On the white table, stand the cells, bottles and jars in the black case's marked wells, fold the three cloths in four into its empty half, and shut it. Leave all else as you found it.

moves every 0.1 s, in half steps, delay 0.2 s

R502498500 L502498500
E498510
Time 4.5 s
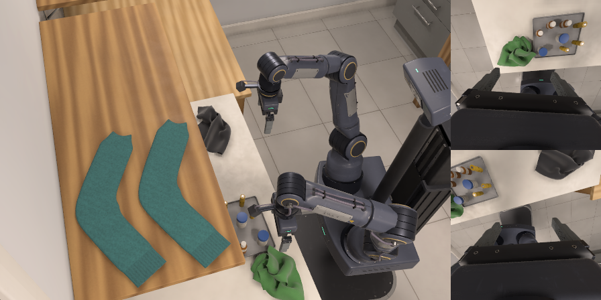C556 R540798490500600500486500599110e601772526 L548805393500600500486500599110e622773385

E495536
E490568
E487592
E486598
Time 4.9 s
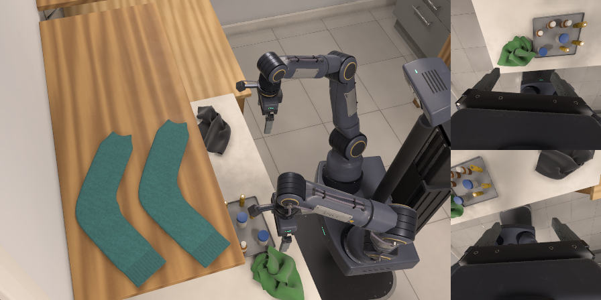C556 R540798490500600500486500599110e601772526 L548805393500600500486500599110e622773385

E488581
E492550
hold
hold
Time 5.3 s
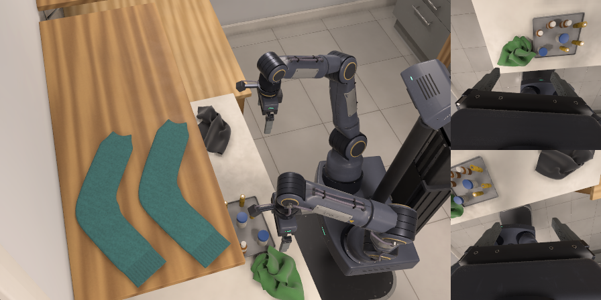C556 R540798490500600500486500599110e601772526 L548805393500600500486500599110e622773385

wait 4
R502500500 L502500500
hold
Re503490505 L502500500e504490499
R502500500e507480507 Le507482497
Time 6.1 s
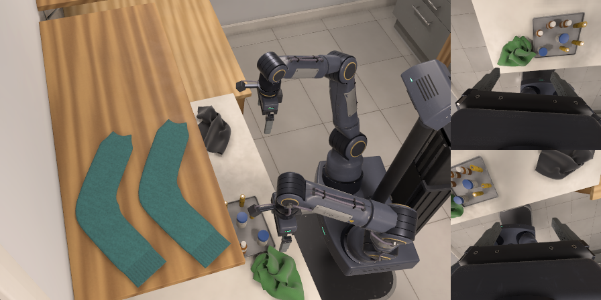C556 R540799490500600500486500599110e601772526 L548805393500600500486500599110e622773385

Re509476507 Le507476497
Re509472507 Le508474497
Re509468507 L502500500e508468497
Re509464509 Le509464495
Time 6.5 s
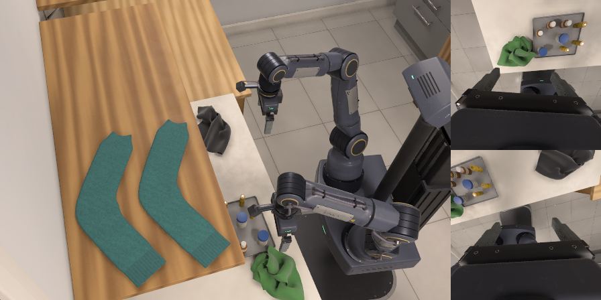C556 R540799490500600500486500599110e603767528 L548805393500600500486500599110e623768384

Re509462509 Le509462495
Re509460507 Le507460497
Re509458507 Le507458497
Re507458507 Le505458497
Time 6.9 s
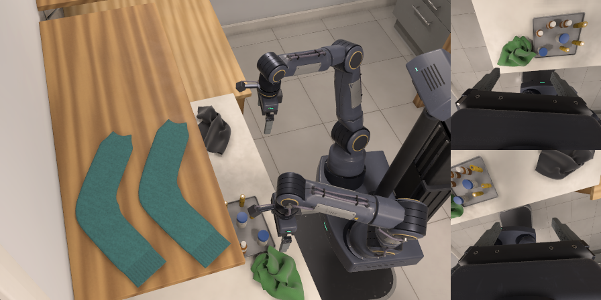C556 R540799490500600500486500599110e605759530 L548805393500600500486500599110e625759383

Re507458505 Le505458497
Re505458505 Le502458498
Re503458505 Le502458498
Re504462503 Le500462498
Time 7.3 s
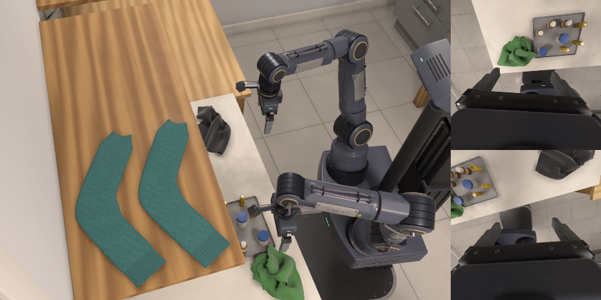C556 R540799490500600500486500599110e606750531 L548806393500600500486500599110e626750383

Re502466502 Le500466498
Re502472502 Le500472500
Re500478502 L502496500e498478500
R502496500e500482500 Le498482500
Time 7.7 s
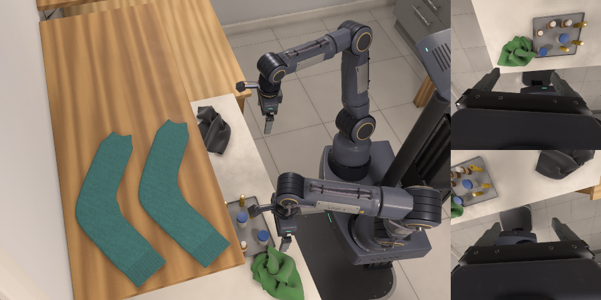C556 R540799490500600500486500599110e607742531 L548806393500600500486500599110e626743383

Re500486500
hold
hold
hold
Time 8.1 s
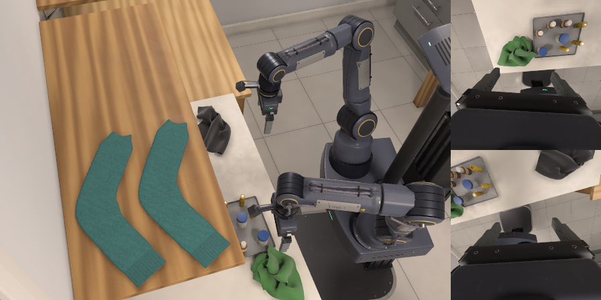C556 R540799490500600500486500599110e607740531 L548805393500600500486500599110e626740382

hold
B501499501
B504493504
B510482509
B517470516
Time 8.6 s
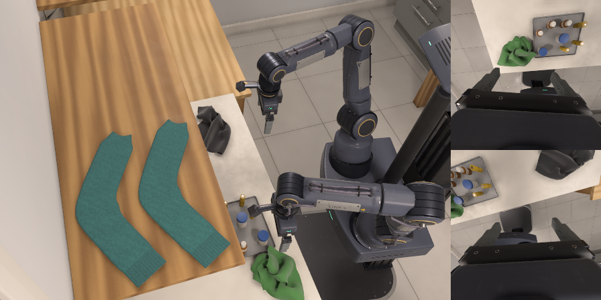C556 R540798490500600500485500599110e605740532 L548805393500600500486500599110e625740383

B524461521
B528454524
B532448528
B532447529
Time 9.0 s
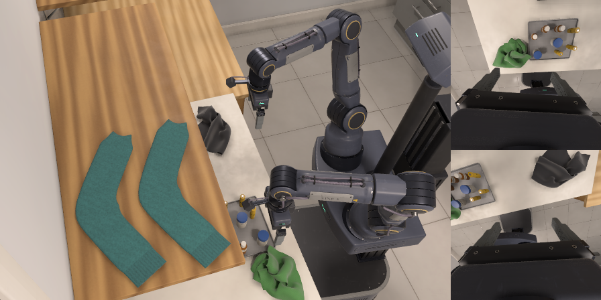C556 R528798497500600500481500598110e589740544 L542805400500600500481500598110e618740397

B531449528
B529452526
B524460521
B518469516
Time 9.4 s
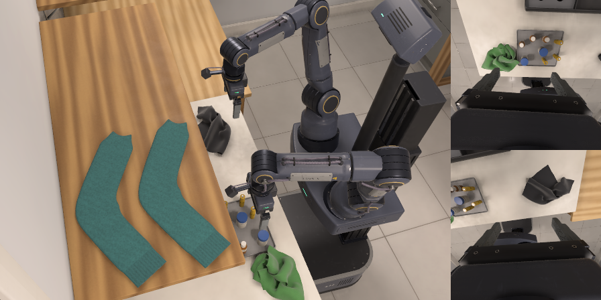C556 R508799507500600500472500596110e566740558 L530805412500600500472500596110e607740414

B512480511
hold
hold
hold
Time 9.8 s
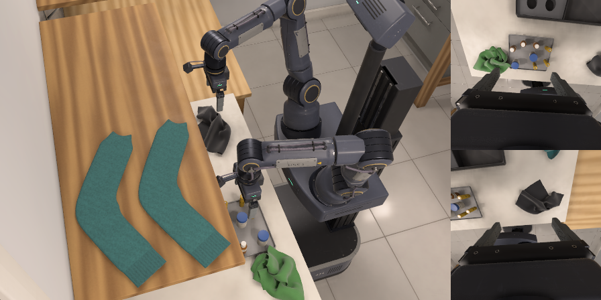C556 R497799512500600500468500595110e556740564 L523805417500600500468500595110e602740421

hold
hold
hold
hold
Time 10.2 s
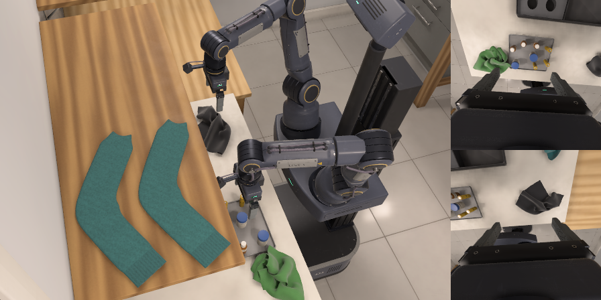C556 R498798511500600500468500595110e556740564 L524805417500600500468500595110e602740421

hold
L497508509499500504493
L489518520497500509478
L482530530495500515500
L475540538493500521460
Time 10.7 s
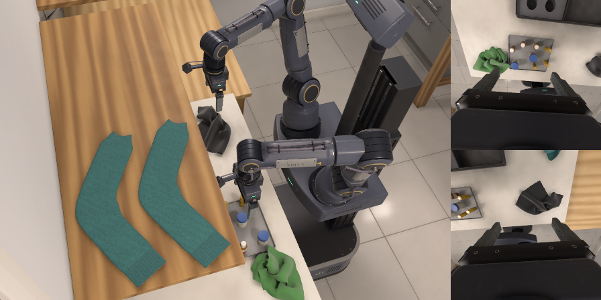C556 R498798511500600500468500595110e556740564 L523807418498600499468500595110e602740421

L470550547491500527460
L466554552490500530460
L463556555490500530464
L463560555490500530470
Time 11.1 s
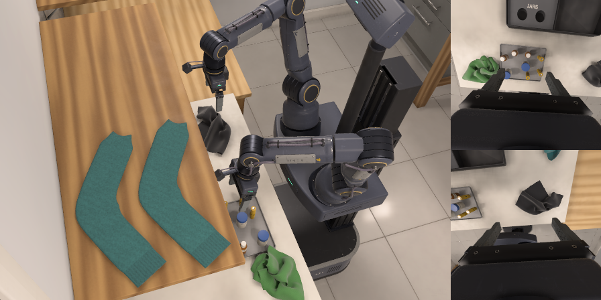C556 R498798511500600500468500595110e556740564 L517816427482598494468500595073e603739422

L471566543492500525500
L481572532496500518500
L492570516
L498562506
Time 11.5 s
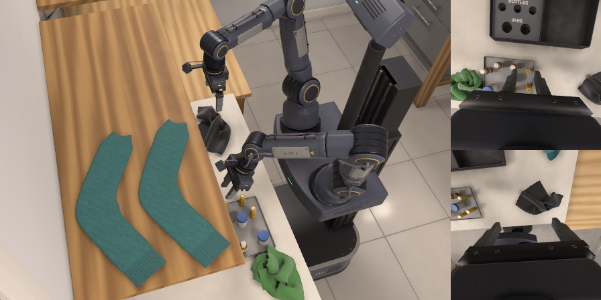C556 R498798511500600500468500595110e556740564 L509830437464592487468501595036e596740425

L502550501499502502500
L504534499
L503518499500500500500
hold
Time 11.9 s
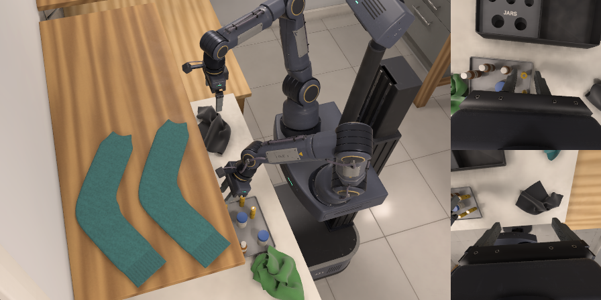C556 R498799511500600500468500595110e556740564 L509843438461591487469500595036e589741426

hold
hold
hold
hold
L504498501
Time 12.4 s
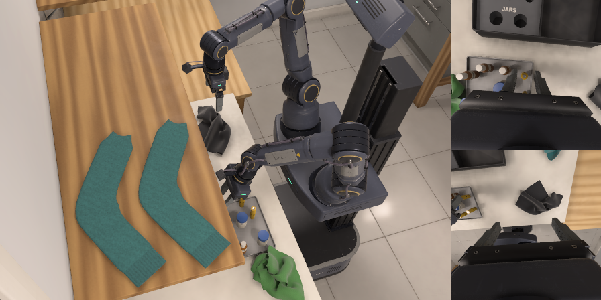C556 R498798511500600500468500595110e556740564 L508844438462591487468500595036e589741426

L504496501
hold
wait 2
L503508499
L503516499
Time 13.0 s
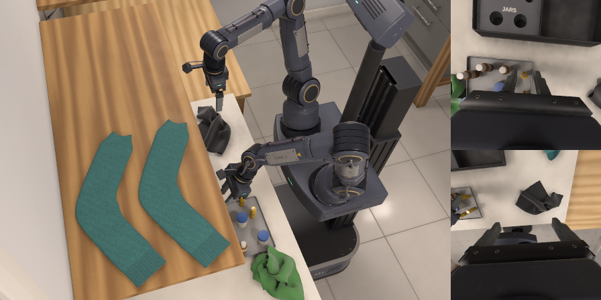C556 R498798511500600500468500595110e556740564 L509844438461591487468500595036e589741426

L502524501
L502530501
L503534499
L503534499
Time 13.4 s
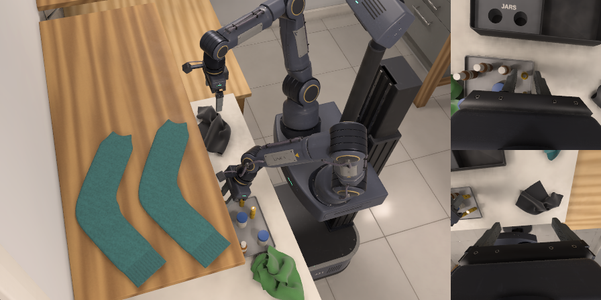C556 R498798511500600500468500595110e556740564 L509848438462591487468500595036e585742427

L503528499
L503520499
hold
hold
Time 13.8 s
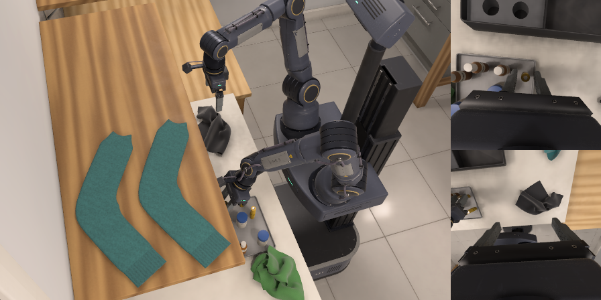C556 R498798511500600500468500595110e556740564 L509855438462591487468500595036e581743429

L502498501
hold
L502500501500500500464
hold
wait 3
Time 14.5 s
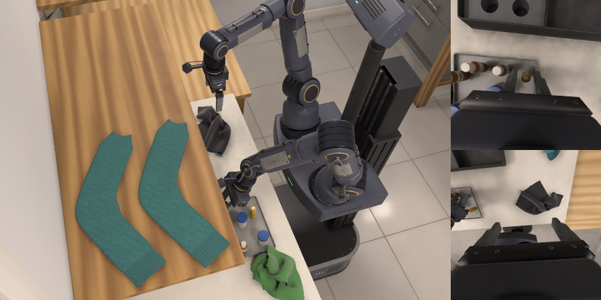C556 R498798511500600500468500595110e556740564 L509856438462591487468500595036e580743429

hold
hold
hold
L500484500
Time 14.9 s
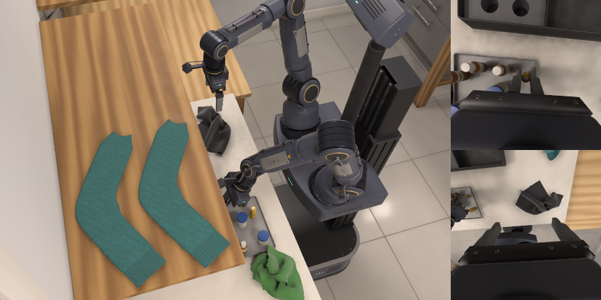C556 R498798511500600500468500595110e556740564 L509856438462591487468500595017e580743429

L500470500
L502452501
L500444500
L483444494
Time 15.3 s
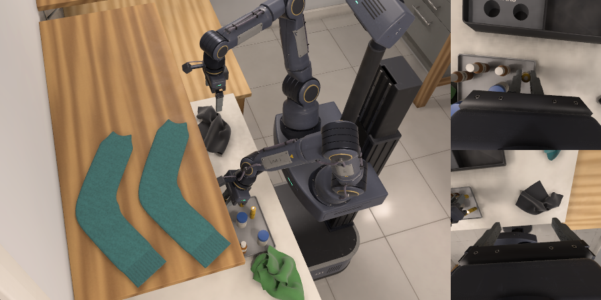C556 R498799511500600500468500595110e556740564 L509850438462591487468500595017e585742427

L462456487
L439474480
L425490473
L415496471
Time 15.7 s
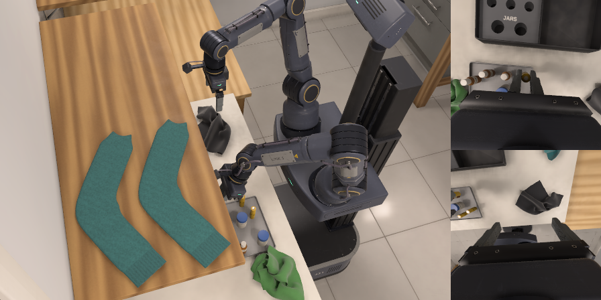C556 R498798511500600500468500595110e556740564 L501841435462592487468500595017e585742425

L415496469
L417498470
L417498470
L415496471
